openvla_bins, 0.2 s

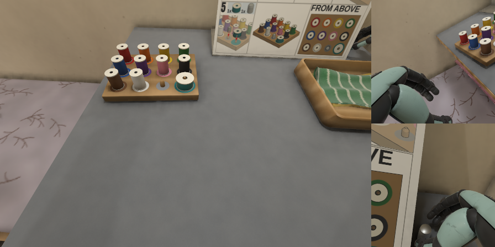R 539 -259 463, -40 17 90, 56 -74 39, 33, tips 13 17 104, 18 62 105, 4 62 105. L -366 -39 210, 32 52 79, 4 83 -56, 36, tips 13 -15 104, 18 -64 105, 3 -64 105. Base. Head 0 28. Camera 270, 0 -55 -83

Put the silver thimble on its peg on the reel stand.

127 129 131 128 128 128 102 128 128 128 128 128 128 128 128 128 128 128 128 128 128 128 116 128 128 128 128 128 128 128 128 128 128 128 128 128 128
